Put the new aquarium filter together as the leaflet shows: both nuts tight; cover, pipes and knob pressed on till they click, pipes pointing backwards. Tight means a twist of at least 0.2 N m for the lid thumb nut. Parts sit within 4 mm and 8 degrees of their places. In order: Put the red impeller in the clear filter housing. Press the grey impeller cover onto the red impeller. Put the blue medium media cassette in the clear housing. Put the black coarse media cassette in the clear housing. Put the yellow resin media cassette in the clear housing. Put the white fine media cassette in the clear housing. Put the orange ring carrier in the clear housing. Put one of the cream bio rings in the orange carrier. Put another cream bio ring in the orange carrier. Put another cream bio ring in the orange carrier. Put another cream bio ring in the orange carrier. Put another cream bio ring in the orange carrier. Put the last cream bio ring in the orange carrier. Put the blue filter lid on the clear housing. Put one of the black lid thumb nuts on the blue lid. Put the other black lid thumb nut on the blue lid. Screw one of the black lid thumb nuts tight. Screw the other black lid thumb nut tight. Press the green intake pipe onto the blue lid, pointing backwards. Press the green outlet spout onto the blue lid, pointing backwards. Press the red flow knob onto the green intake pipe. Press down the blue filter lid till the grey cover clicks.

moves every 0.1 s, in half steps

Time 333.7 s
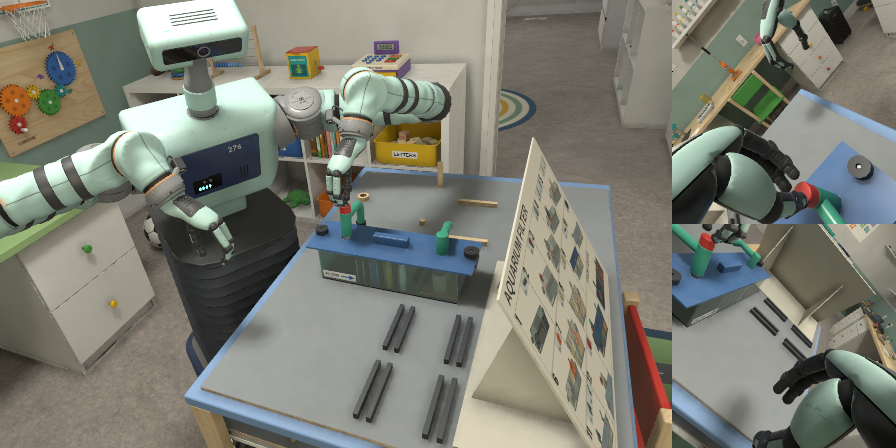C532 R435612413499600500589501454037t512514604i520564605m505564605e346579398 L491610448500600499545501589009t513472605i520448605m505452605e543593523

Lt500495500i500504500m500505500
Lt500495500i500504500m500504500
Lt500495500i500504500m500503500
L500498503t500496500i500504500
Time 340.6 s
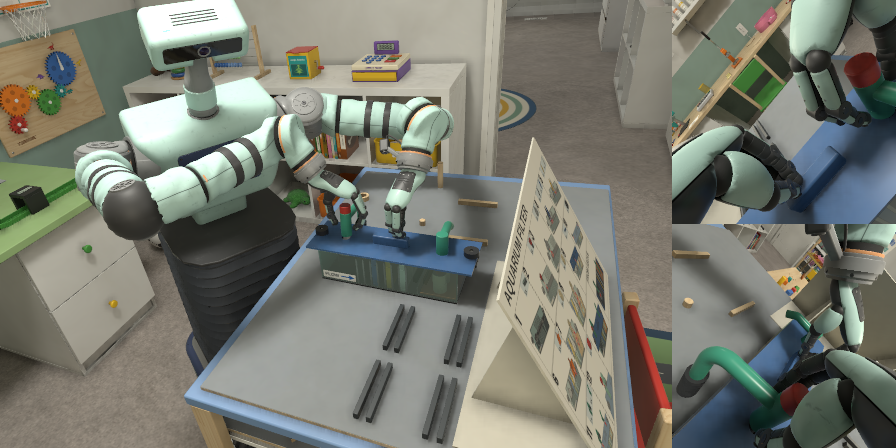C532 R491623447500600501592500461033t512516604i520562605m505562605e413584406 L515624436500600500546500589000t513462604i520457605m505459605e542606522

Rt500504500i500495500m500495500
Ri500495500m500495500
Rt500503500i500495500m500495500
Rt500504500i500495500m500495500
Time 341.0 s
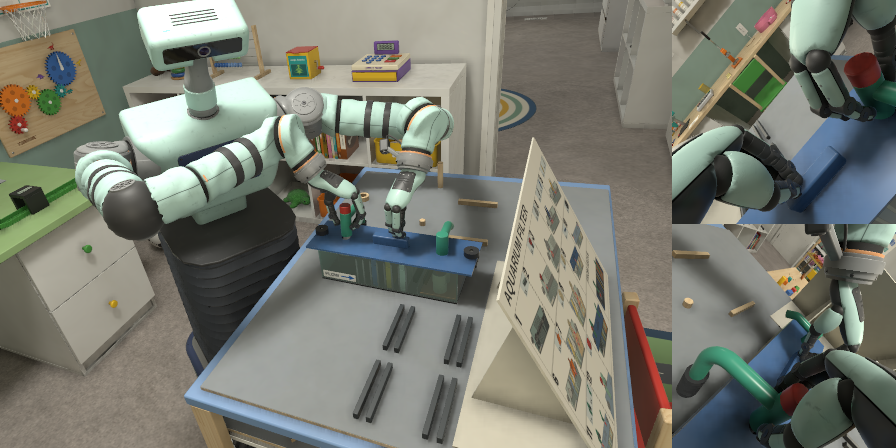C532 R491623447500600501592500461022t512521604i520555605m505555605e413584406 L515624436500600500546500589000t513462604i520457605m505459605e542606522

Ri500495500m500495500
Rt500504500i500495500m500495500
Rt500501500i500499500m500499500
Rt501510498i499496499m500496498
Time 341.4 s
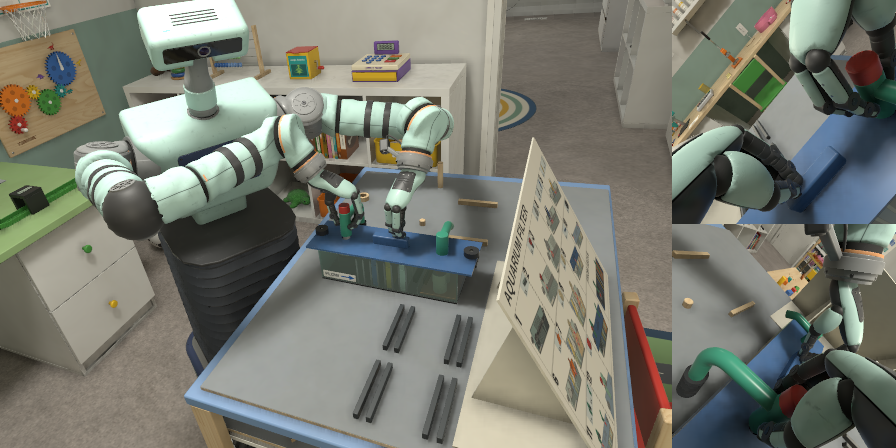C532 R491623447500600501592500461017t512522605i520552606m505551606e413583406 L515624436500600500546500589000t513462604i520457605m505459605e542606522

Rt502519494i498492497m500493496
Rt503525490i498489495m500489494
Rt503523491i498488495
Rt502524491i498487495m499488494
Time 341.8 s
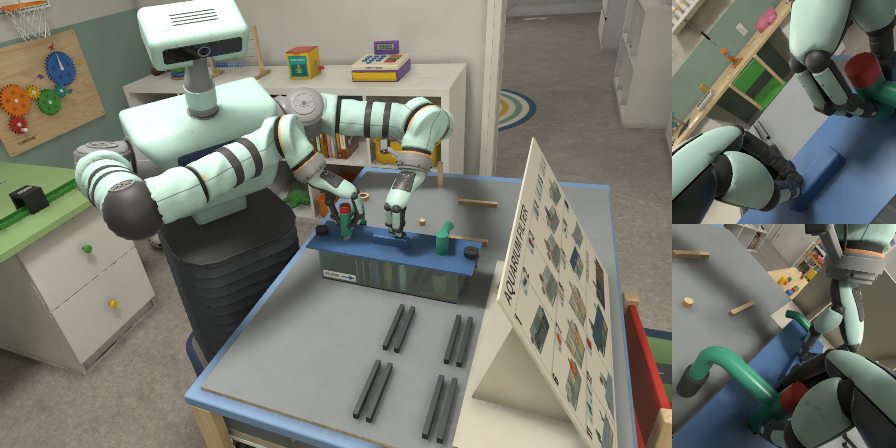C532 R491623447500600501592500461014t513525604i520552605m506551605e413584406 L515624436500600500546500589000t513462604i520457605m505459605e542606522

Rt502523492
hold
hold
R494496495507504495500t503520493i497489496m500489495
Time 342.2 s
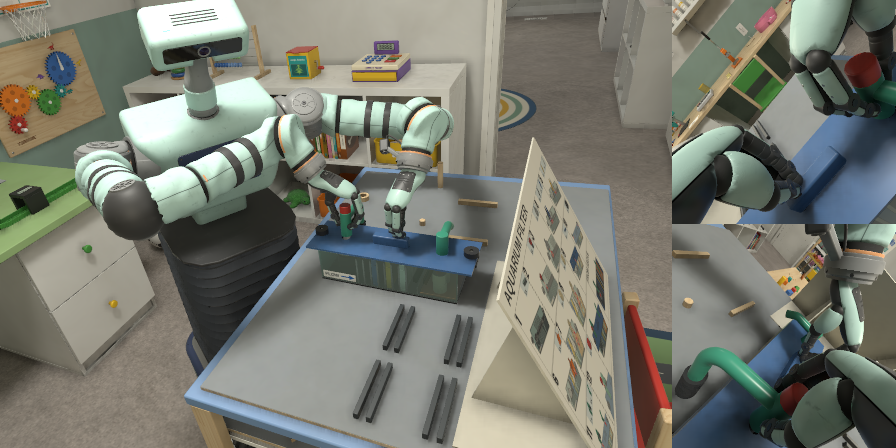C532 R491623447500600501592500461014t512525604i521551605m505551605e413584406 L515624436500600500546500589000t513462604i520457605m505459605e542606522

R491494492512506489500t503516495i498491497m500491497
R494492495509504492500
R497490497i498490497
R498490499
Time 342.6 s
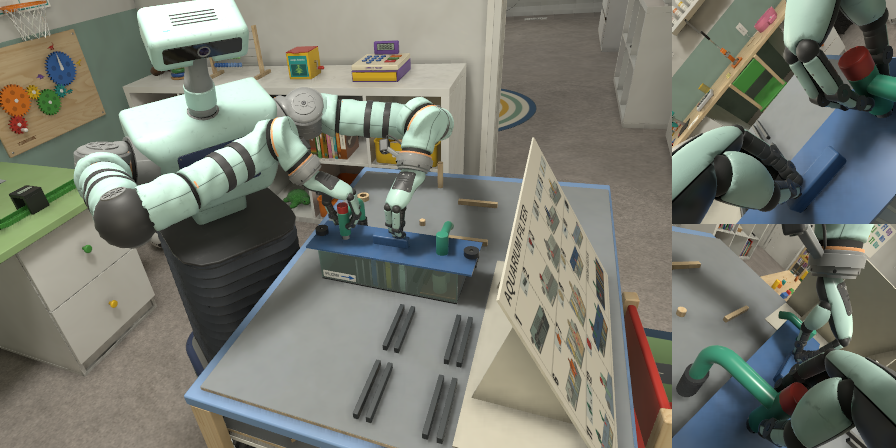C532 R490622446505600507591498458014t513524604i521552605m506551606e410585404 L515624436500600500546500589000t513462604i520457605m505459605e542606522

R497490500
R499490502
R500488500t502519493i498489496m499490495
Rt502522492i498488495m499489494
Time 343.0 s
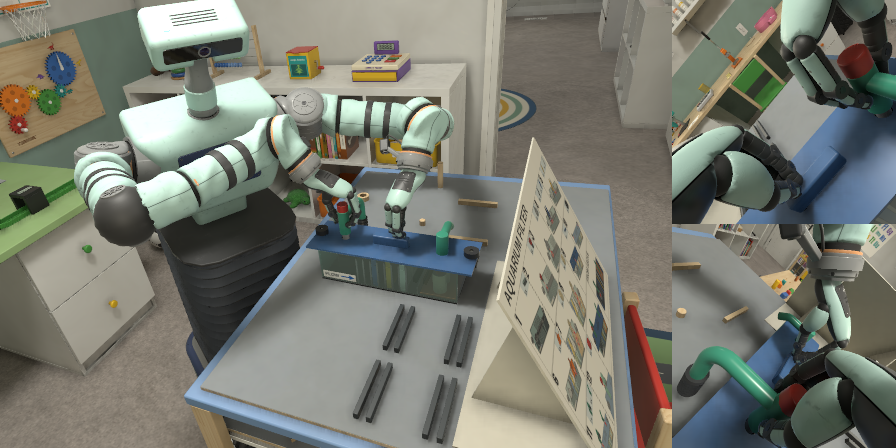C532 R490621446505600507591499459015t513524604i520552606m505550606e410584404 L515624436500600500546500589000t513462604i520457605m505459605e542606522

Rt502524491i498487495m499488494
R497490500m500489494
hold
hold
R497494500500498500500
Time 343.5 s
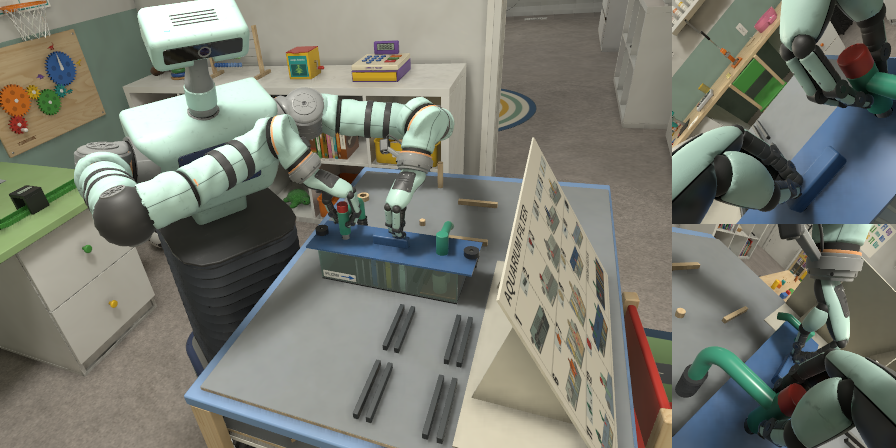C532 R490621446505600507591498459014t513524604i521551605m506550605e410584404 L515624436500600500546500589000t513462604i520457605m505459605e542606522

R497500500500496500500
R498502499500496500500
R498504499
R498506499501498498500t502518494i497491497m499492496
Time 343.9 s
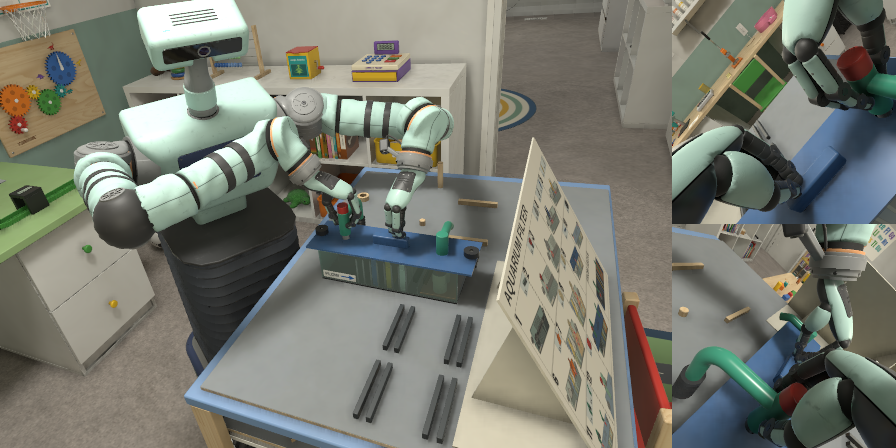C532 R490622446505600507592498461014t513524604i521551605m506550605e409585404 L515624436500600500546500589000t513462604i520457605m505459605e542606522

R498506499t502517494
hold
R497500500
hold
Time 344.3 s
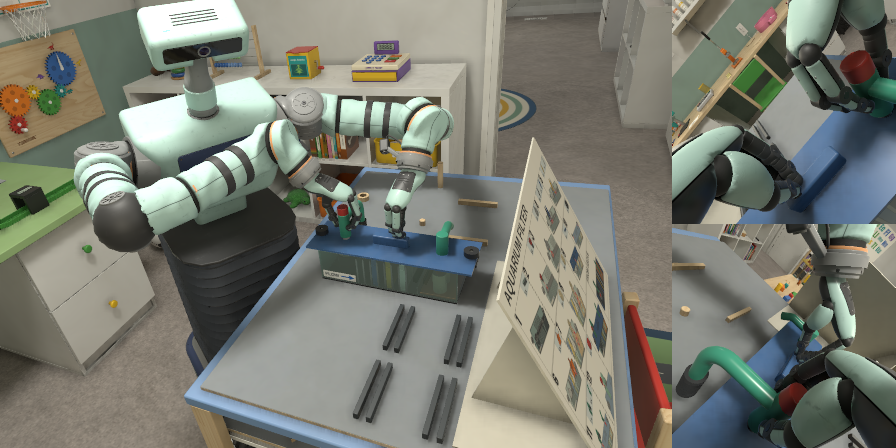C532 R490623446506600507592497461015t513524604i520551606m506550605e409587403 L515624436500600500546500589000t513462604i520457605m505459605e542606522

hold
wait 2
R498502499
R498504499
R498506499t502519494
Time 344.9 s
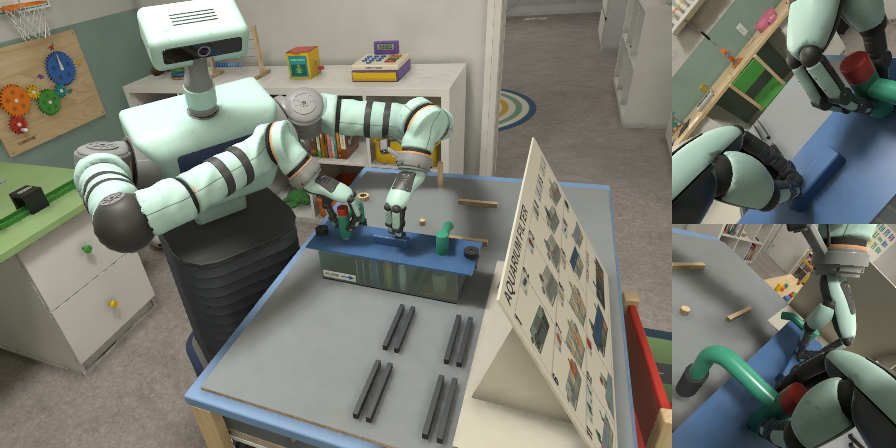C532 R490623446506600507592497461014t513524604i520551606m506550605e409587403 L515624436500600500546500589000t513462604i520457605m505459605e542606522

R498510499t502521493i498489496m499491496
R498514499t502523492i498488496m499490496
R498516499t502524491i498487495m499489495
R498516499500500503500
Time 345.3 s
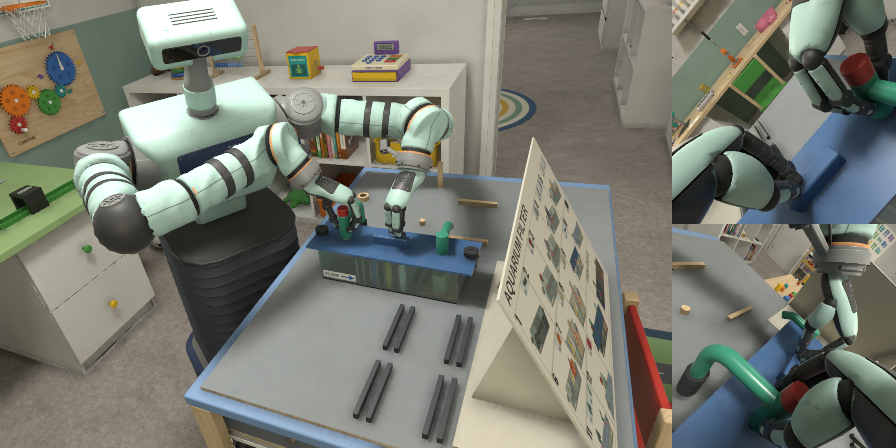C532 R490624446506600507592497461014t513524604i521551605m505550605e409588403 L515624436500600500546500589000t513462604i519457605m505459605e542606522

hold
hold
R498510499t501512497i498494498m500494498 L498504499t501493497i500502499m500502498
R498506499t500499500i499500500m500499500 L498496499t500506501i501492501m500491501
R498504499i500501500m500501500 L499490502t500520501i501482501m501482501
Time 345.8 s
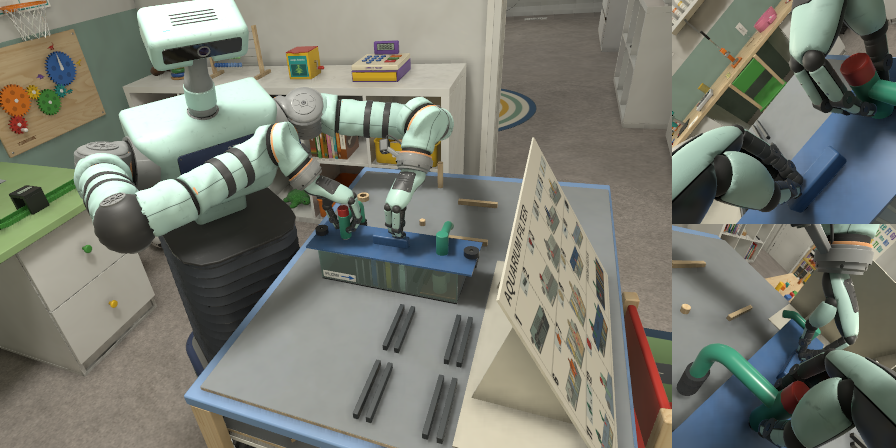C532 R490624446505600507592498461015t513524604i521552605m505550605e409588403 L515624436500600500546500589000t513462604i520455605m505457604e542606521

R497500500t500499500i500501500m500502500 L497480500t499525501i501482501m500479501
Rt500499500i500502500m500504500 L496458502i500484500m500483500
R496494502t500499500i500503500m500504500 L496442505
R496492502t500492500i500510500m500510501 L499432510
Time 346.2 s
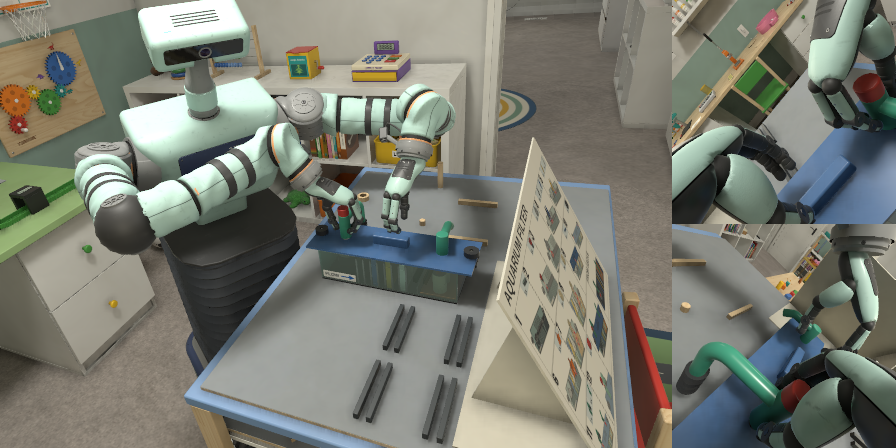C532 R490624446505600507592498461020t513521604i521554606m505553605e409587403 L516616436500600500546500589037t512485605i521435606m506436605e543601521

R499488502t500491500i500511500m500511501 L503426521i499499500m500498500
R499472502t500494500i499508500 L508430546
R499452502m500505500 L513440568
R497438503 L512458570
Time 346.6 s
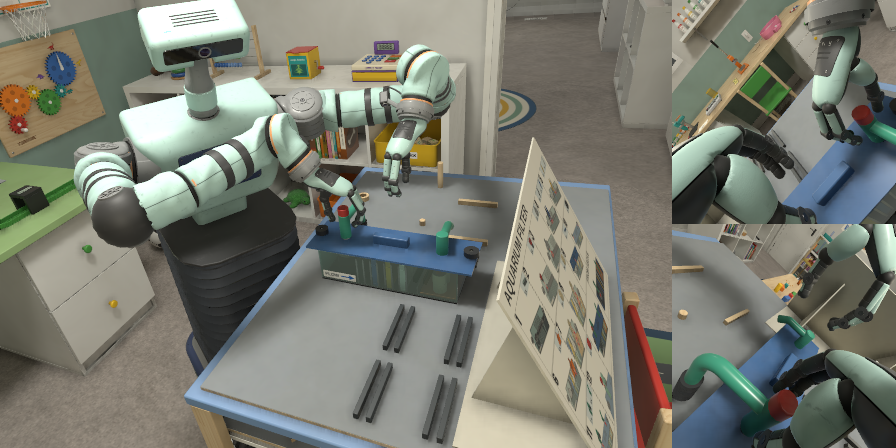C532 R490618446505600507592498461038t513514604i520564606m505564606e409583404 L518602445500600500546500589040t512487605i520434606m506434605e544591528

R495432496 L509474557502502501500
R486434473499500502500 L506486531
R475442448495500503500
R465464424493500505500
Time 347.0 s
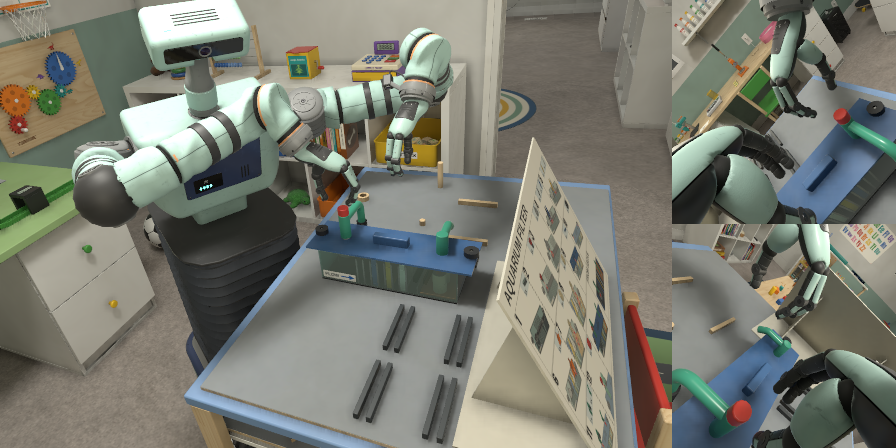C532 R487605440504600505592499461038t513514604i520564606m505565606e405574403 L520598453500600500547500588040t512487605i520434606m506434605e543588536

R460486414492500506500e448516472
R465496426493500505500
R475498448495500503500
R485498474
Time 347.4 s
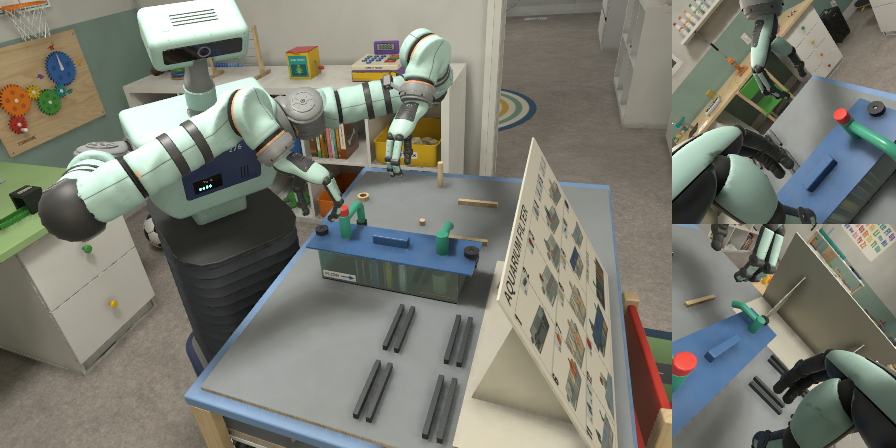C532 R481603424500600500592500462038t513514604i520564606m505565606e395577398 L519598453500600500547500588040t512487605i520434606m506434605e543587536

hold
hold
hold
hold
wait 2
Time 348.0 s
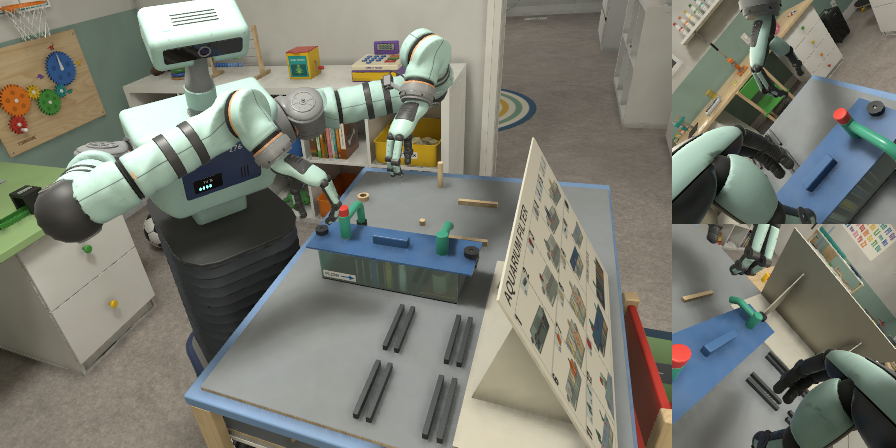C532 R480603423500600500592500461038t513514604i520564606m505565606e394577398 L520598453500600500547500588040t512487605i520434606m506434605e543587536

R497500503
hold
hold
hold
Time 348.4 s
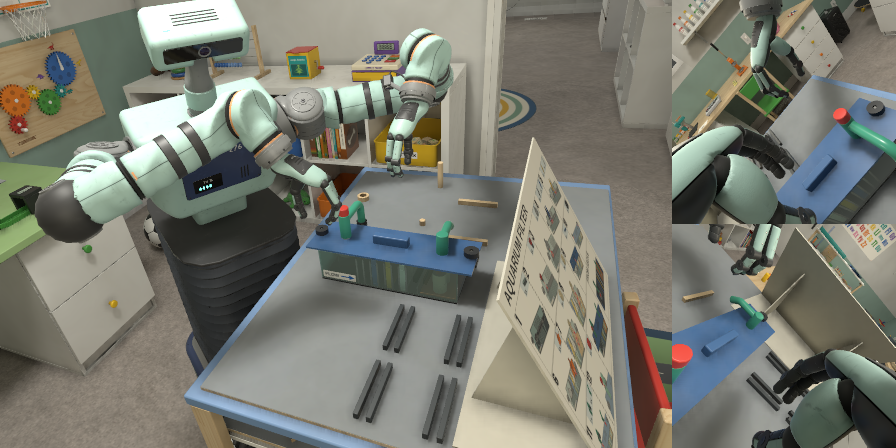C532 R480603423500600500592500461038t513514604i520564606m505565606e394577398 L520598453500600500547500588040t512487605i520434606m506434605e543587536

hold
hold
hold
hold
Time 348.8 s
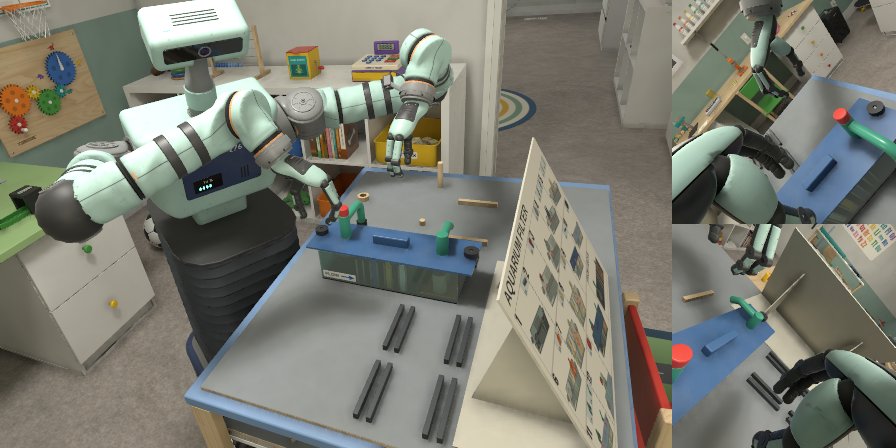C532 R480603423500600500592500461038t513514604i520564606m505565606e394577398 L520598453500600500547500588040t512487605i520434606m506434605e543588536

hold
hold
hold
hold
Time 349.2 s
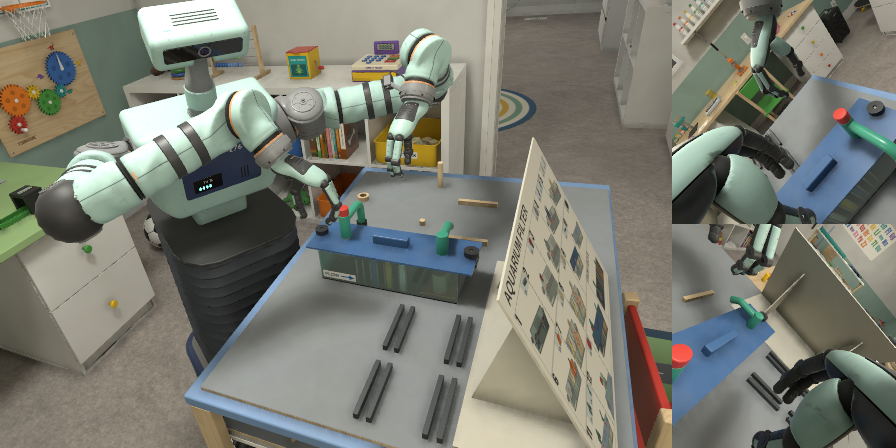C532 R480603423500600500592500461038t513514604i520564606m505565606e394577398 L520598453500600500547500588040t512487605i520434606m506434605e543588536

done
